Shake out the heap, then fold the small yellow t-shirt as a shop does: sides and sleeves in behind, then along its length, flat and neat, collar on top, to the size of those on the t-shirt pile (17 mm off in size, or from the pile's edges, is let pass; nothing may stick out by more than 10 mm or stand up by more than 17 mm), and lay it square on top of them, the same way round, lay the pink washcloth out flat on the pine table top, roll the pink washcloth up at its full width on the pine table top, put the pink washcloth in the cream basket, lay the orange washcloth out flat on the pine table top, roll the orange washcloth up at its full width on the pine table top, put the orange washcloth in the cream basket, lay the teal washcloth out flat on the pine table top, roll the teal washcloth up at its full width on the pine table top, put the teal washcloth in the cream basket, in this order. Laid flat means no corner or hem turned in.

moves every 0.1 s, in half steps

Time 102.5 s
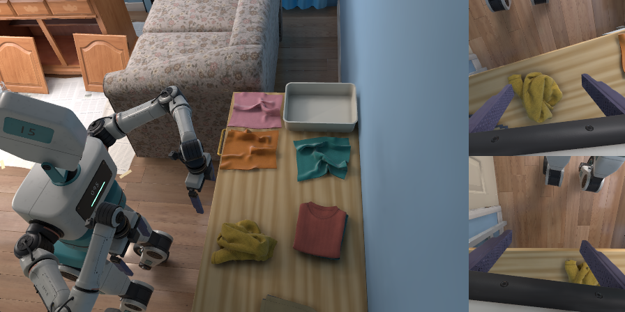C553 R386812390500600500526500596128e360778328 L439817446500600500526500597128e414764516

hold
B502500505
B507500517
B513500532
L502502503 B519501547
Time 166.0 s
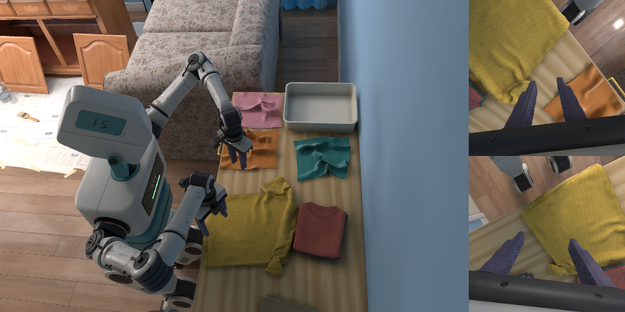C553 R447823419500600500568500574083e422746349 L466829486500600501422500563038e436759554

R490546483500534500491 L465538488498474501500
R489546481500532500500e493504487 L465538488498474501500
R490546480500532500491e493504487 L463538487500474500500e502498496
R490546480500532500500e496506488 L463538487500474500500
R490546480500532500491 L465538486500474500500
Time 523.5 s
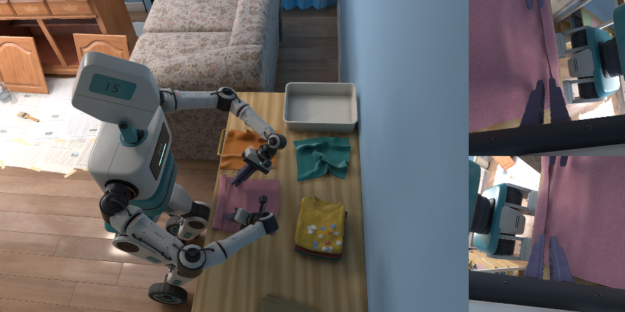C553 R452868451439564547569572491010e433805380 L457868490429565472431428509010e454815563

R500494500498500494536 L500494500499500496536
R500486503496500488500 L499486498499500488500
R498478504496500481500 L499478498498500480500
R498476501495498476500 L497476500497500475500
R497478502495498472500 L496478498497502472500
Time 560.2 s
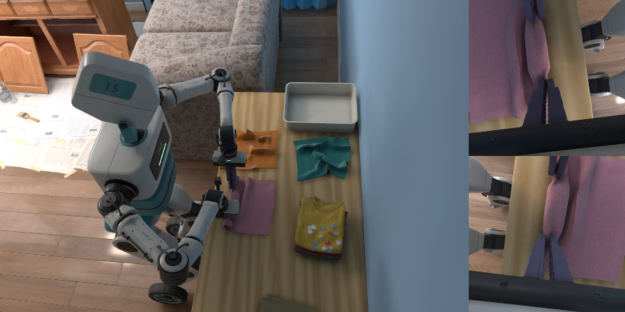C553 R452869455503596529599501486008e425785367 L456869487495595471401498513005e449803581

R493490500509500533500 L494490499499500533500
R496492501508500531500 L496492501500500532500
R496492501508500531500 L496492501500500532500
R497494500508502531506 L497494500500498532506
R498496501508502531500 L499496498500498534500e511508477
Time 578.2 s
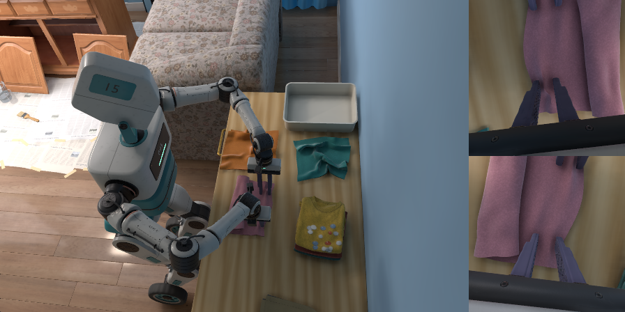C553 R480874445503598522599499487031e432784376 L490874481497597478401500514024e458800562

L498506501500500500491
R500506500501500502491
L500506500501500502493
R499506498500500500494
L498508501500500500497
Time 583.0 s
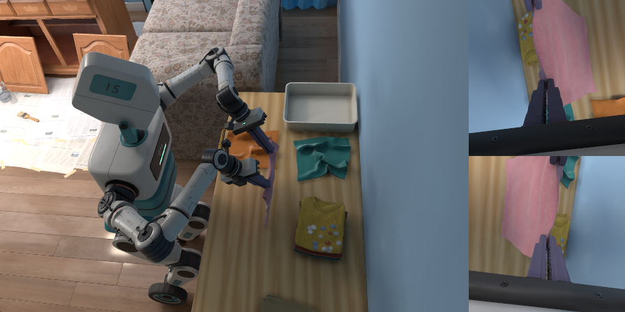C553 R495805446555582515583446489004e418754372 L499805482550582471417555512004e452770573

hold
hold
hold
hold
hold
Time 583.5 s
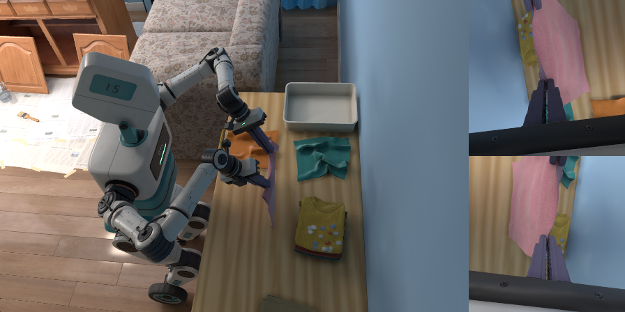C553 R495805446555582515583446489004e418754372 L499805482550582471417555512004e452770573

hold
hold
hold
hold
hold
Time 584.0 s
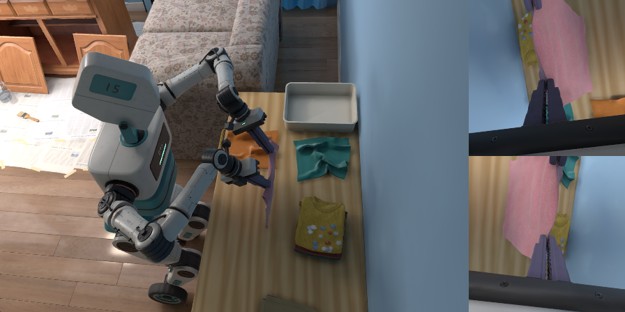C553 R495805446555582515583446489004e418754372 L499805482550582471417554512004e452770573

hold
hold
R503500500 L503500500 B499500500
R506500498 L507500500 B498500500
R510500497 L512500499 B495500500
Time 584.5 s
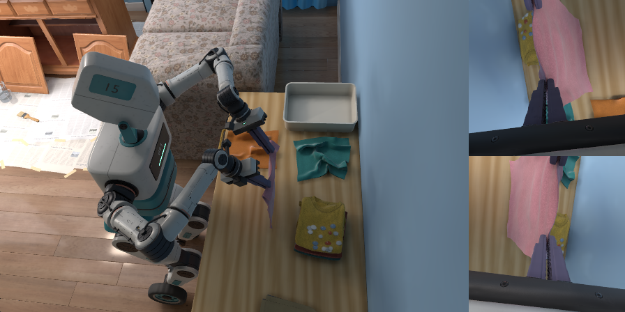C553 R495805446555582515583446489004e418754372 L500805482550582471417554511004e452770573

R515500497 L513500498 B493500500
R516498498 L516498498 B491500500
R520498498 L522498497 B489500500
R525500497 L525500497 B487500500
R528500497 L527500496 B486500500
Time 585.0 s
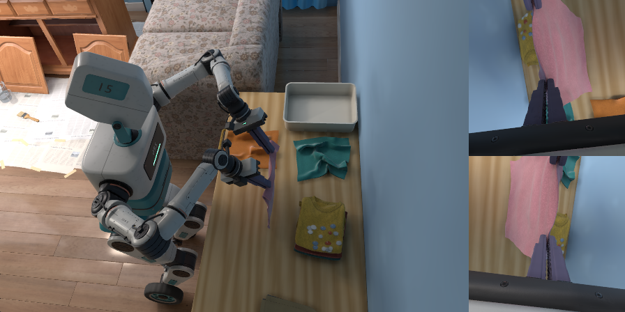C553 R495805446555582515583446489004e415755375 L499805482549582471417554512004e448770571

R529498496 L529500496 B486500500
R529500496 L529500496 B485500500
R529500496 L529500496 B485500500
R529498496 L529498496 B485500500
R529498496 L529498496 B485500500
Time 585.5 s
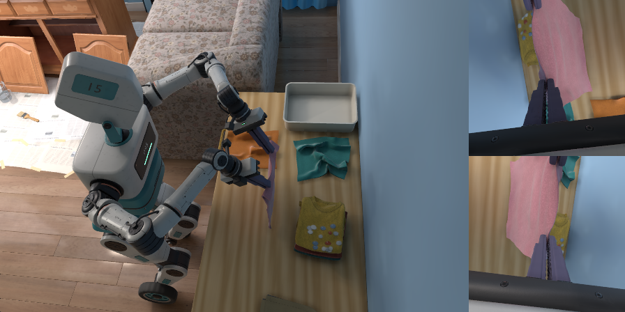C553 R495805446555582515583446489004e410756378 L499805482549582471417554512004e441771569

R529500496 L529500496 B486500500
R527500496 L525500497 B487500500
R523500498 L523500498 B489500500
R519500499 L520500498 B490500500
R516500498e503496508 L516500498 B492500500
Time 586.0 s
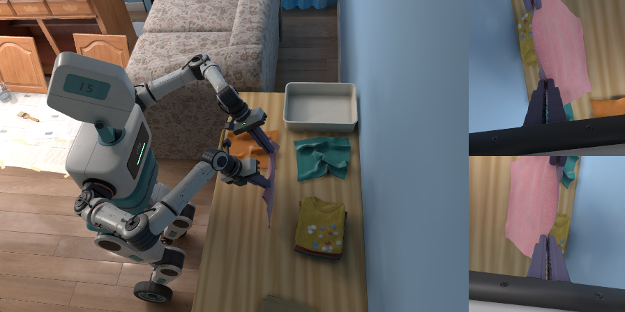C553 R495805446555582515583446489004e406758382 L499805482549582471417554512004e436771567

R510500497 L512498499 B494500500
R508498497 L507498500 B496500500
R504500499
hold
hold
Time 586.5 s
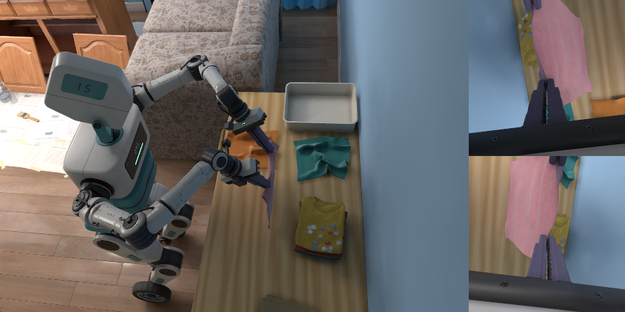C553 R495805446555582515583446489004e405757383 L499805482550582471417555512004e434771566

hold
L500500500
hold
hold
hold
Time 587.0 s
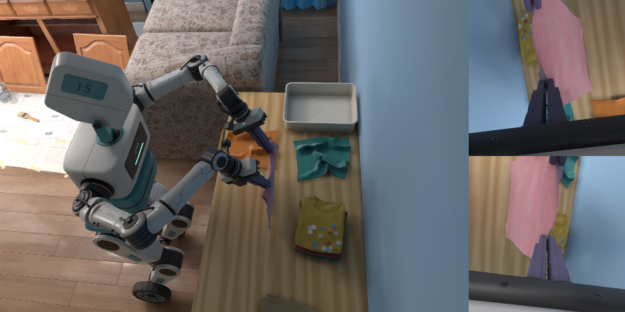C553 R495805446555582515583446489004e405757383 L499805482550582471417555512004e434772566

hold
hold
hold
R509504499 L510504500
R516510498 L517510500
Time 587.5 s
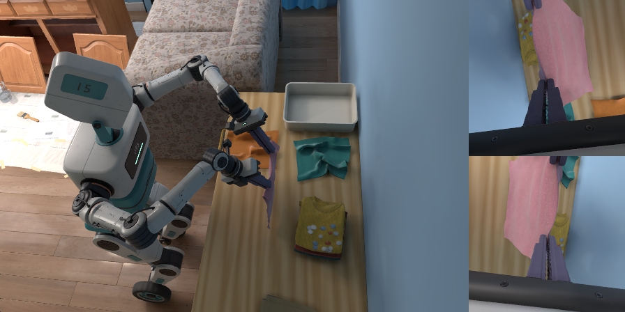C553 R496805446555582515583446489004e405757383 L500805482550582471417554511004e434772566

R519520499502498499500 L519520499
R513530498 L514530500498500501500
R490534500501500502500 L490534500500500503500
R466536504499500506500 L466536504501500504500
R453534507500500507500 L454536508502500506500
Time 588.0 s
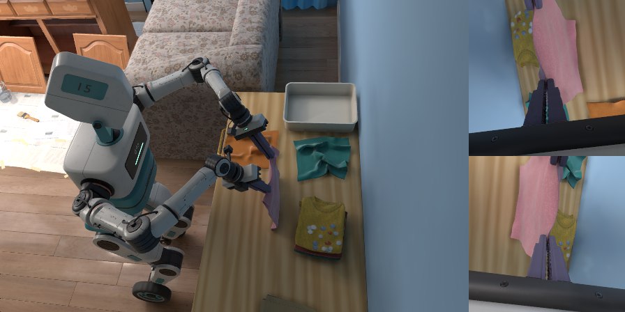C553 R493814447553583516585448489004e406761382 L498814483547583471415552511004e435775567

R453534507500500507500 L453536507501500509500
R456538504501500509500 L455538505500500510500
R456540504501500512500 L456540507500500510500
R456542507501500512500 L457540506503500510500
R456542507501500512500 L457540506504500512500
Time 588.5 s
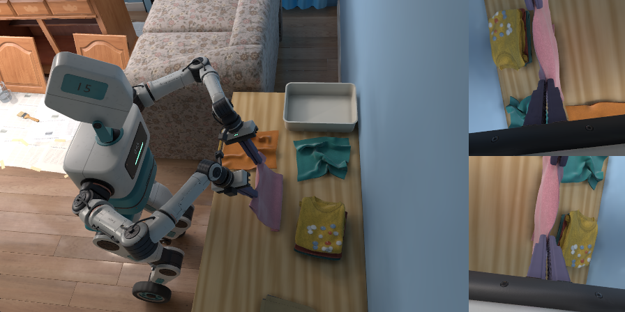C553 R481825448546587517589456488004e404763378 L486824484540587472411545512004e433779572

R456542504501500512500 L456542504502500513500
R456542504502500513500e497506492 L457542506502500513500
R457542506502500513500 L456542507502500513500
R457540506502500513500 L456542507500500514500
R455542505502500516500 L457542506500500514500
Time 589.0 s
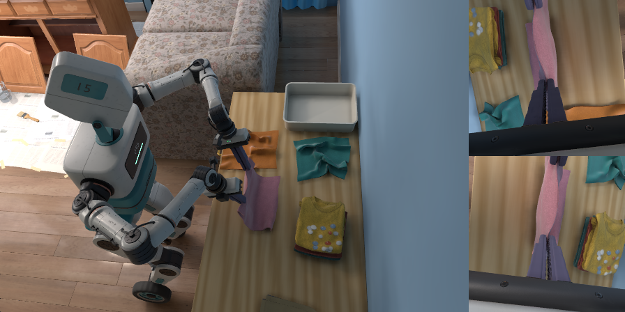C553 R469836450535592518593466487004e403766376 L474836486529592473407533512004e433784575

R455542505502500516500 L456540504502500516500
R456540504502500516500 L455540505503500518500
R455540505503500518500 L455540505503500518500
R455540505503500518500 L456540507503502518500
R455540505503500518500 L454540508501502519500
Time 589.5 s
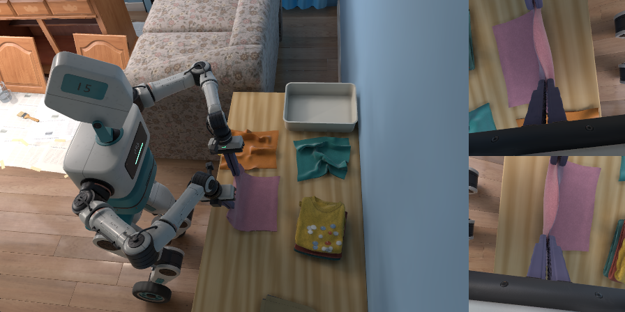C553 R457847451521596520597481487004e404770374 L462847488514596475403518514004e432788577

R453542507504498519500 L453542507501500519500
R455542505505498521500e503518498 L455540505502500520500
R455540505503500522500 L455540505502500523500
R456540507503500522500 L455540505502500523500
R456540507505500524500 L454542508502500523500
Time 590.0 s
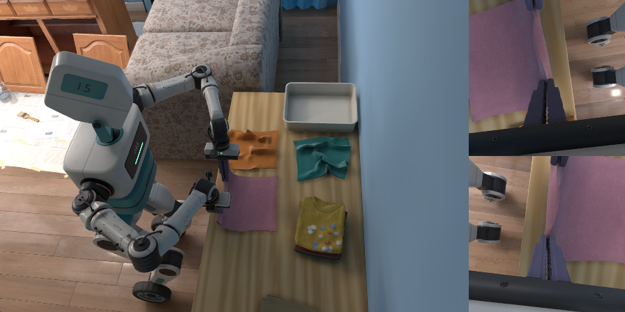C553 R444858453502597524599501487004e405776374 L449858489495597476401498513004e432794577

R456540504506500525500 L456540507500500524500
R461536503507500527500 L462534505500500527500
R468530503507500530500 L469530505502500530500
R481520501505500531500 L482520503502500533500e507512483
R494510499508502531500 L496510501502498533500e510510476
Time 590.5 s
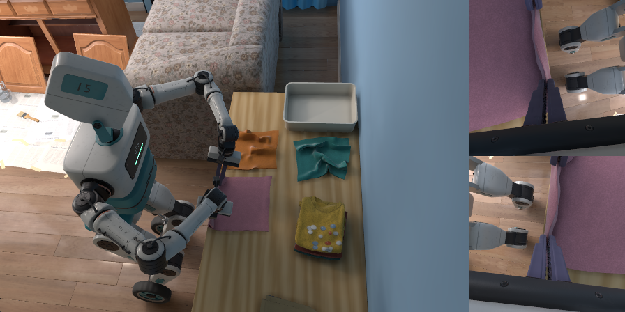C553 R436866454476592530595529487004e407784376 L441866491469592477405471513004e432800575

R502504499508502531500 L501504502500498532500
R503504498508502531500 L503502500499498533500
R504502499509502530500 L504502499498498531500
R504502499509504530500 L504502499498496531500
R506502498510504527500 L507502500499496530500
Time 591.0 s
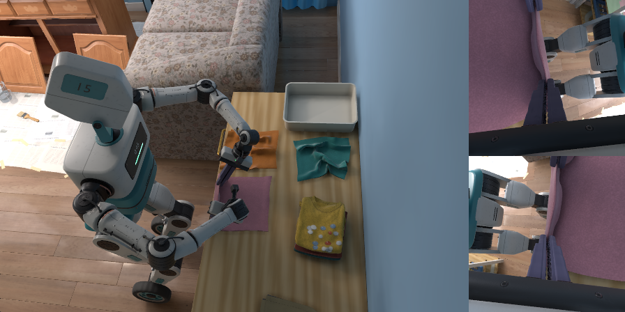C553 R437867454452578539582556489004e412793382 L442867490443578475418444511004e434805567

R507500500509504526500 L507500500499496526500
R507500500507502520500 L506500498500498520500
R506500501504502512500 L504500499499498513500
R502500499502502506500 L503500500500498507500
hold
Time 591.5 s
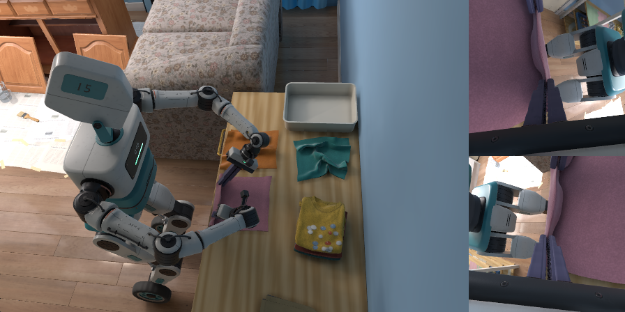C553 R438867454443569544574567490004e415798388 L443867490433569473426433510004e435808561

hold
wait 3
L503500500
hold
hold
hold
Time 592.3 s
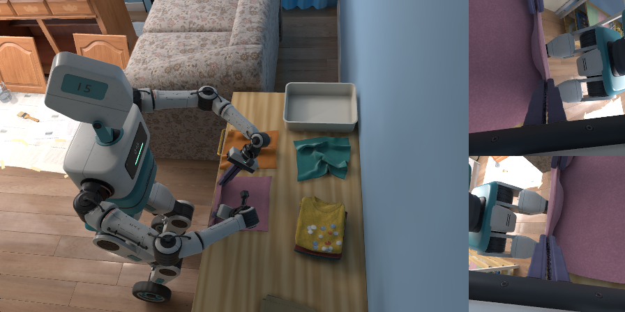C553 R438867454443570544574567490004e414798387 L444867490433569473426433510004e435808560

R504502499502500506500 L500500500499500506500
R506502498503500510500 L502502499499500508500
R509504499501502512500 L507504500500500510500
R512504499500502507500 L512504499500500507500
R513506498 L513506498501500502500
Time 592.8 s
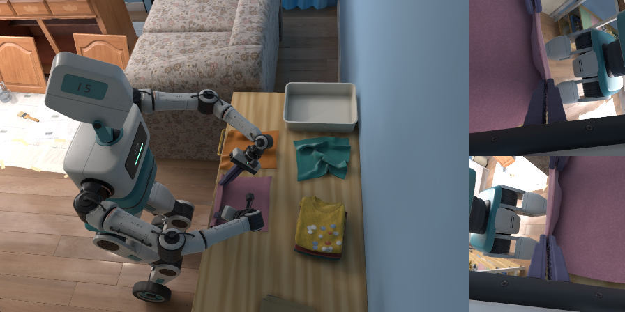C553 R441868453439565546569572490004e416801392 L445867490429565472431429510004e436810556

R516508498497498495500 L515508497501502494500
R516510498495496486500 L516508498502502486500
R516508498492494479500 L516508498504504478500
R513508498490496473500e495464476 L515508497502504472500
R512506499489496471500 L510506497502504469500
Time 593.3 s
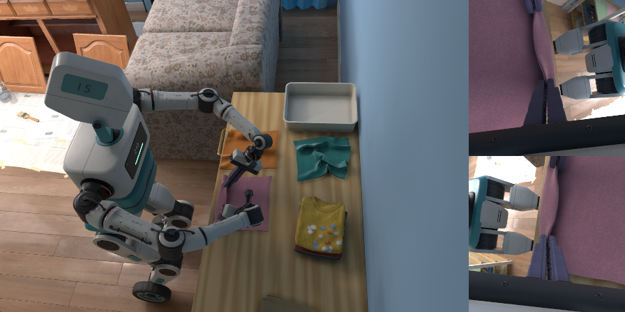C553 R445870453448576539579560489004e417797392 L449870489439576475421440511004e436807557

R509504499489496471500 L507504500501504467500
R507502500490496468500 L507504500502504469500
R504502499490496468500 L507502500502504469500
R503502498491498470500 L504502499502502469500
R503502500490498473500 L502502499502502469500
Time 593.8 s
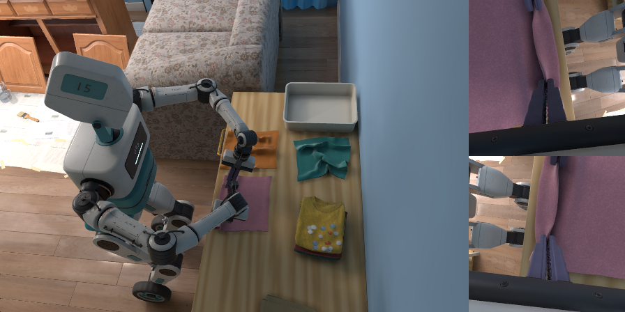C553 R446871453471591530593534487004e413788384 L451871489464591479407466513004e435802566

R503500500493498476500 L500500500500502473500
R502500499493498480500 L500502500500502480500
R500500500495500486500 L500502500501500487500
R500502500497500492500 L502500499501500492500
L503500500500500497500
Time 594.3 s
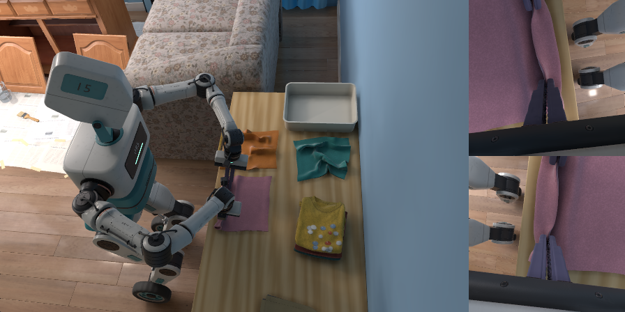C553 R446871453486596524597518487004e411784381 L451871489480596480402482514004e434800571

hold
hold
R504498499501500494521 L503500500500500493521
R509496499499500488500 L507500500498500487500
R510496497498500484500 L512498499500500486500
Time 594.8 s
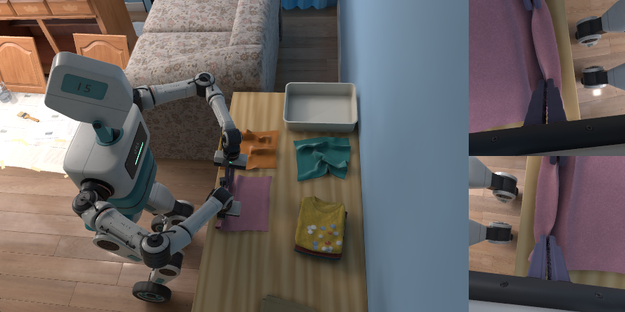C553 R447870453489596524598514487004e410783380 L452870489484597479402487513004e433799572

R510496497500500486500 L512498499500500486500
R506498498499500491500
hold
hold
hold
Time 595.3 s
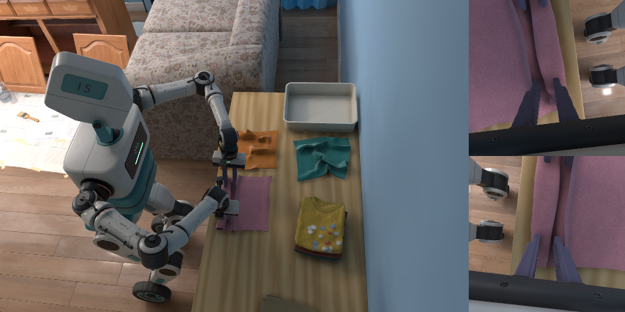C553 R449870452496597523599507487025e409782379 L453870489490597479401493514025e433799573

hold
hold
R501492502500500497511 L500494500499500498511
R501484502 L500486500499500496500
R498478501500500493500 L500478500499500491500
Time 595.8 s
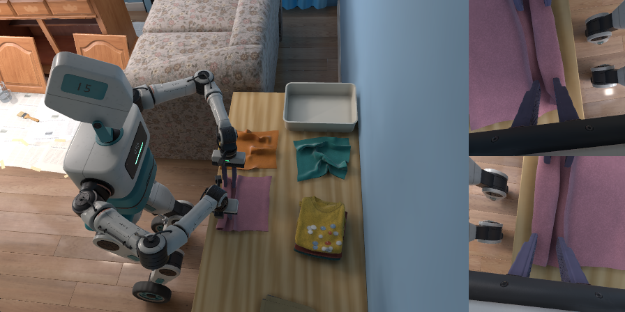C553 R449868453498597523599505487036e409781378 L453868489493597478401495513034e433798574

R498478501499500488500 L500476500497500490500e497482512
R496482501497500482500 L497482500497498482500e494480516
R493490500495500476500e486470490 L494490502498498477500
R488494501496500471500 L488492501496500471500
R484494502497500468500 L484496502497500468500
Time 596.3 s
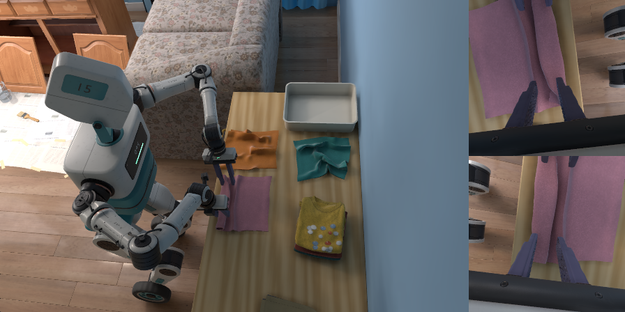C553 R447864453520596520598483487036e405774375 L451864489514596476402517513036e431794579

R478496503496500471500 L480496502497500468500
R476496505496500473500 L478496503496500473500
R480498502498500480500 L480498502498500480500
R487498502500500486500 L484498502498500484500
R493500500500500493500
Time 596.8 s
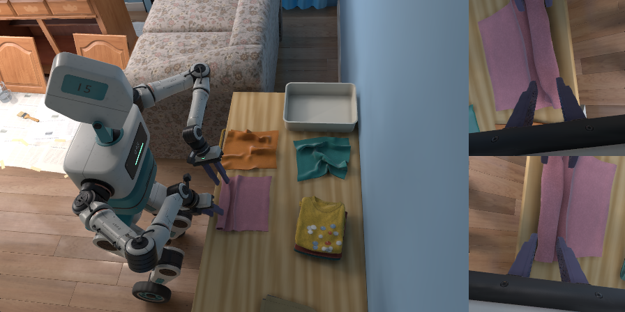C553 R442863453538591518592464488036e403773373 L447863490533590473408537512036e429796582

hold
hold
hold
hold
hold
R498504501498500494504 L495504503499500496504
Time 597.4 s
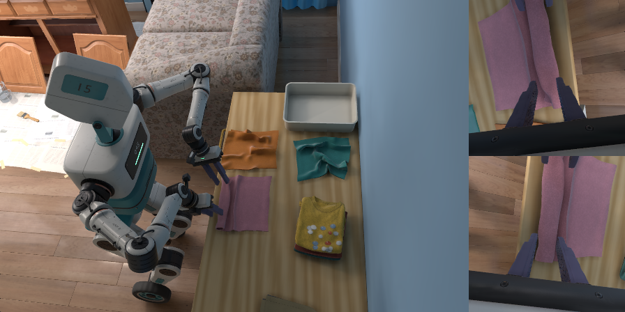C553 R442863454539590518592462488036e403774373 L446863490534590473408538512036e429796583

R497508502497500490500 L490508507499502491500
R497512502498502484500 L489512508498502484500
R501514502498502480500 L491516509499500481500
R501520502497500485500 L496520505498500487500
R501522502e513516511 L501522502498500494500
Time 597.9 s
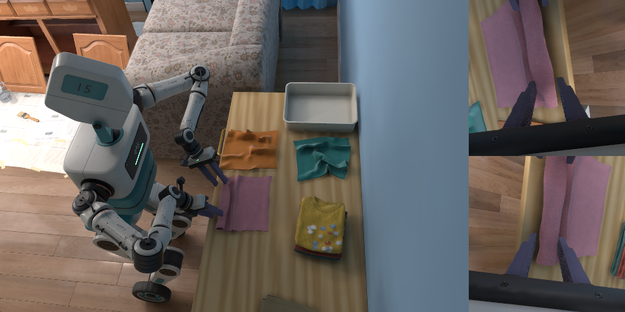C553 R441868454551585515586450488040e406779375 L444868491545585471414549512040e427800584

R504520499500500497500e507510507 L503520500
R503516498e502508499 L502516499
R502510499e500508500 L502510499
Re500502500
hold
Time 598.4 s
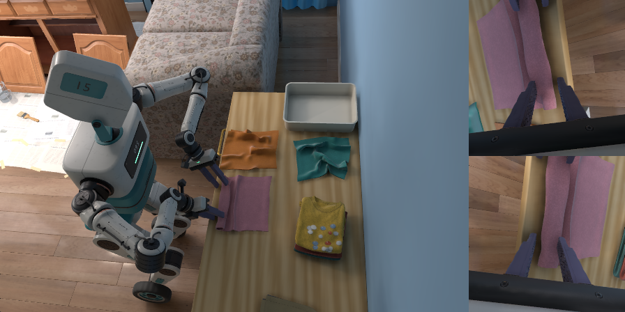C553 R442870454552584516585449488040e407781375 L445870491545584471414550512040e427802584

hold
L500500500
hold
R500500500500500500488 L500500500500500500488
R500502500
R500504500 L503502500
R500504500498500501500
R500504500 L503504500
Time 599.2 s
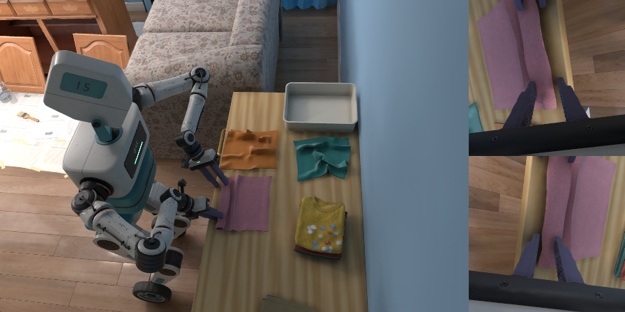C553 R442871454552584515586450488028e407782376 L445871491545585471414549512040e426802584

hold
hold
hold
hold
hold
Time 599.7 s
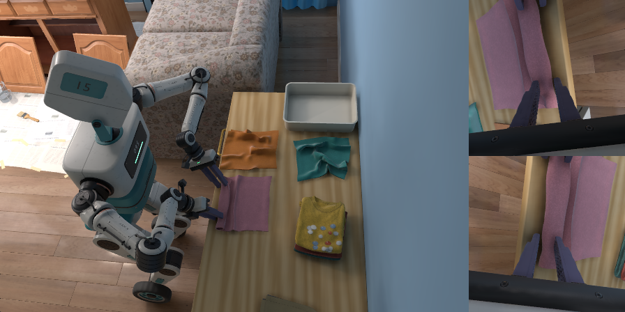C553 R442871454551584515586450489028e407782376 L445871491545585471414550512028e426802584

hold
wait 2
R500500500501500502488 L500502500499500498488
R500502500
R502504499 L497504500500498500500
R500504500502498499500
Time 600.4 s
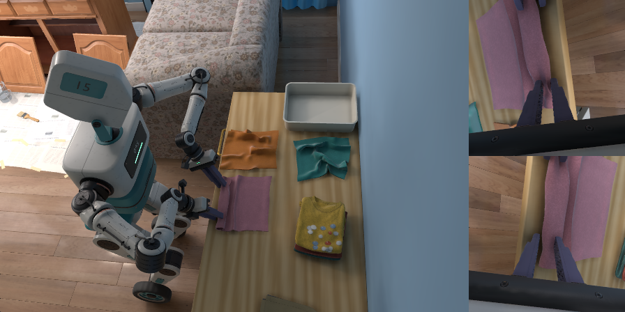C553 R442871454551585516586450488022e407782376 L445872491546584471414550511016e426803584

hold
hold
R500500500
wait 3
R500500500500500500496 L500502500502500499496
R500502500
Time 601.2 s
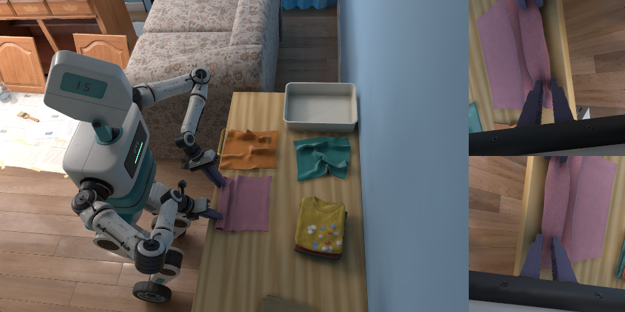C553 R442872454551584517586450489016e407782375 L445872491546584471414551511016e427803584

R500502500498502501500 L500502500500502500500
R500502500 L503502500
R500500500500500500497 L501502502
L500502500500500500497
R500502500500500500497
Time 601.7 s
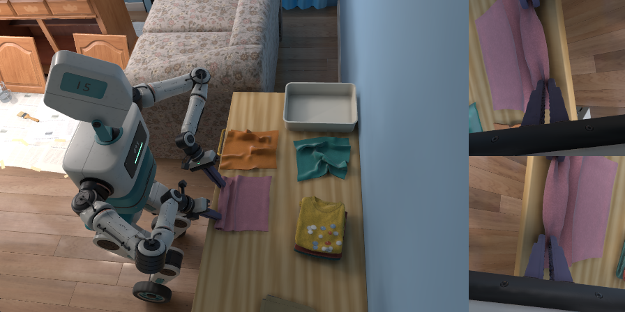C553 R442872454551585516586450488008e407782375 L445872491546584471415551512008e426803584

L500500500500500500497
R500500500
hold
L500500500501500502500
R497498500499500506500 L498500501501500509500
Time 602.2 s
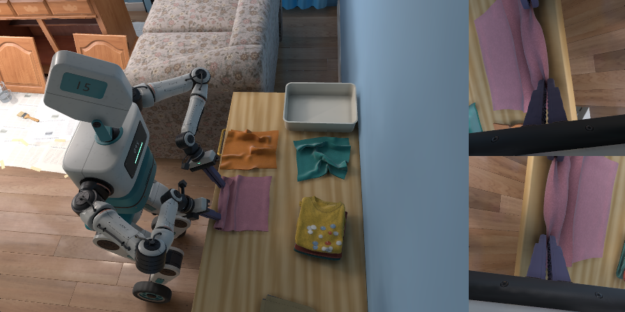C553 R442872454551585516586451488004e407782375 L445872491545585471414549512005e426803584

R493496500501500512500 L494496502502498513500
R490494503503500518500 L490494503502498520500
R490492500503500525500 L488494501503500525500
R493492500502500530500 L491492501504500529500
R496492501504500534500 L494492499504500534500
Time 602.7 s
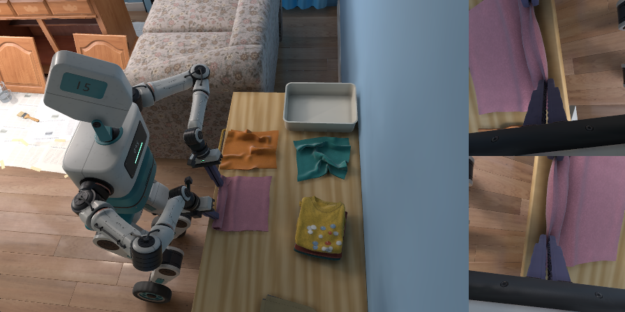C553 R439870454531593518595471487004e406776375 L443870492525593474405529512004e427798584

R498492501507500534500 L499494498503500535500
R503494500507500534500e500488503 L502494499501500536500
R506494501509500533500 L504494499500502534500e507488490
R504494499509500533500 L504494499500502534500
R503496498507500534497 L504496499500500534500
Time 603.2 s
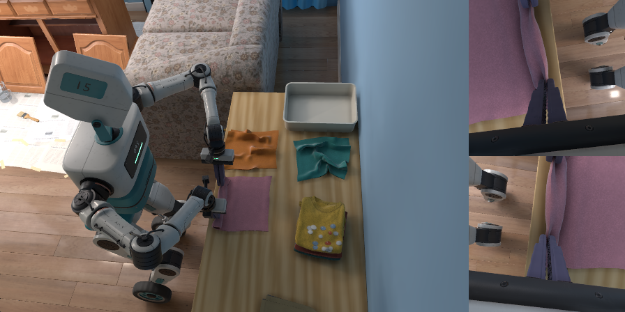C553 R440868454501597525599503486004e406775375 L444869492493597476401496514004e430795581

R504498499507500534500 L504496499500498534500
R504498502507500534500 L504498499502498533500
R503498500507500534506 L504498499503500535500
R504498499507500534500 L504498499503500535500
R507498500508500531500 L507498500502498533500
